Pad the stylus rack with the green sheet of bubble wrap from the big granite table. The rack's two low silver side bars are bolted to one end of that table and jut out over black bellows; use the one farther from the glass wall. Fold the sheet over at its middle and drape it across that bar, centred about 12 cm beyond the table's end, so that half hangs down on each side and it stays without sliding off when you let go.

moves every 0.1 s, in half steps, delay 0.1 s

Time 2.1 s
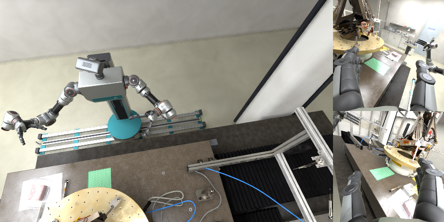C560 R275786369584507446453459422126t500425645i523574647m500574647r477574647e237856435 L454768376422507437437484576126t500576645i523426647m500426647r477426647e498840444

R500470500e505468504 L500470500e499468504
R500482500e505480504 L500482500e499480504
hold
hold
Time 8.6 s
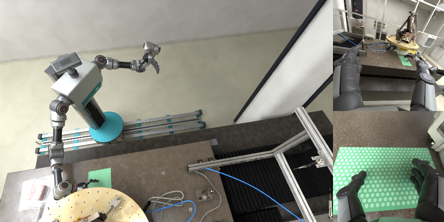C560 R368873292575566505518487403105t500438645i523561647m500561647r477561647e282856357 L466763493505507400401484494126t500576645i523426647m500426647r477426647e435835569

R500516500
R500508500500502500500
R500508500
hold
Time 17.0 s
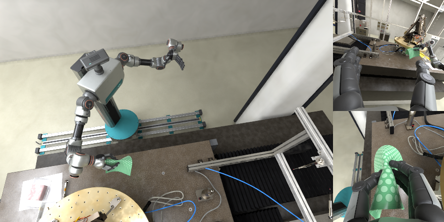C560 R422808328576564508511500401008t500485645i523510646m500511646r477515646e336833355 L521763502505507400401484494126t500576645i523426647m500426647r477426647e494835579

B554540500
B556541500
B558542500
B559542500
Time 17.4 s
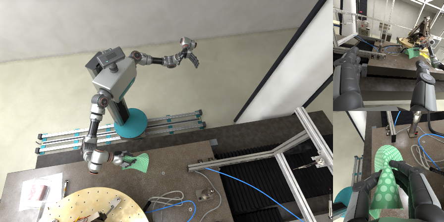C560 R451808334576564508511500401008t500485645i523510646m500511646r477515646e365833360 L551763508505507400401484494126t500576645i523426647m500426647r477426647e524835585

B559543500
B559544500
B560544500
B561544500
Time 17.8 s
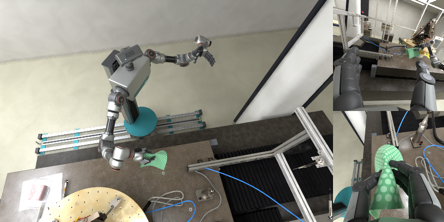C560 R479808338576564508511500401008t500485645i523510646m500511646r477515646e389833365 L578763512505507400401484494126t500576645i523426647m500426647r477426647e548835589

B560544500
B559543500
B559542500
B557542500
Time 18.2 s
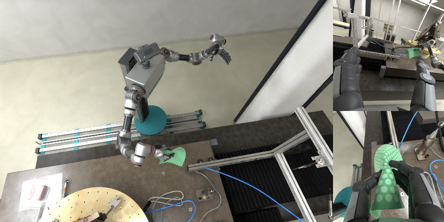C560 R511808344576564508511500401008t500485645i523510646m500511646r477515646e421833370 L611764518505507400402484494126t500576645i523426647m500426647r477426647e580835594

B556541500
B555539500
B553539500
B550537500
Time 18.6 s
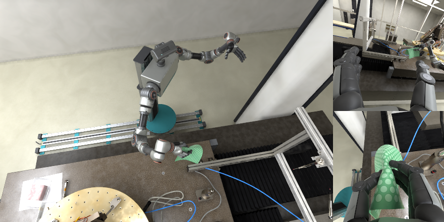C560 R545808349576564508511500401008t500485645i523510646m500511646r477515646e459833376 L644763523505507400402484494126t500576645i523426647m500426647r477426647e617835600

B548535500
B545533500
B543531500
B540529500
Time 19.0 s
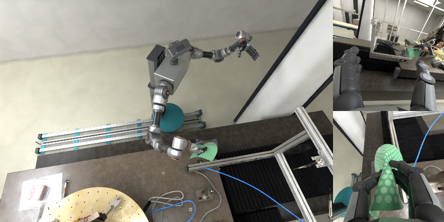C560 R570808354576564508511500401008t500485645i523510646m500511646r477515646e483833380 L670763528505507400402484494126t500576645i523426647m500426647r477426647e642835604

B537527500
B533524500
B530522500
B526519500
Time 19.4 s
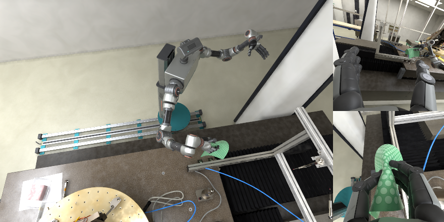C560 R587808357576564508511500401008t500485645i523510646m500511646r477515646e497833383 L687764531505507400402484494126t500576645i523426647m500426647r477426647e656835607

B522516500
B518513500
B515511500
B511508500
